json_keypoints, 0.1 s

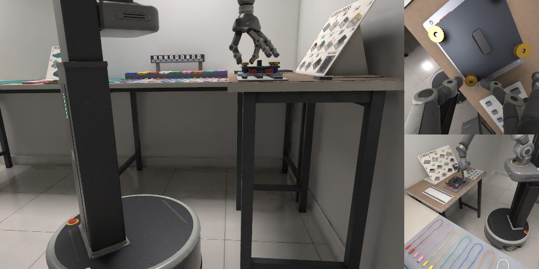R 534 -100 923, 0 0 -100, 27 -96 1, 38, tips 0 -32 176, 30 124 157, 0 29 178, -30 124 157. Base. Camera -258 -996 909, 52 82 -26, 84 -54 -2
{"arm": {"points": [533.8, -99.4, 1042.5, 526.7, -72.2, 922.4, 542.0, -127.8, 922.7], "thumb": [0.0, -31.7, 176.0], "index": [30.3, 124.2, 156.9], "middle": [0.0, 29.3, 178.1], "ring": [-30.3, 124.0, 156.9]}, "base": [0.0, 0.0, 0.000]}

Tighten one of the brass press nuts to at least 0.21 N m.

{"arm": {"points": [534.7, -99.9, 1034.9, 527.1, -72.6, 914.8, 542.4, -128.5, 915.1], "thumb": [0.0, -32.2, 175.9], "index": [30.3, 123.7, 157.6], "middle": [0.0, 29.4, 178.1], "ring": [-30.3, 124.5, 156.5]}, "base": [-0.2, 0.0, 0.000]}
